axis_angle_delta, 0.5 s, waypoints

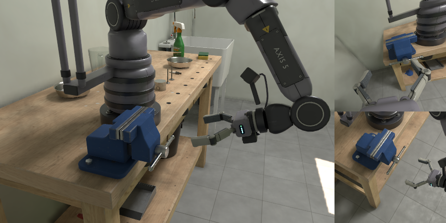R 293 -275 1030, -94 -1 -34, 0 100 -1, 92. Camera 392 -751 1282, -30 86 -40, 94 34 1

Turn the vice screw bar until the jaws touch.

done
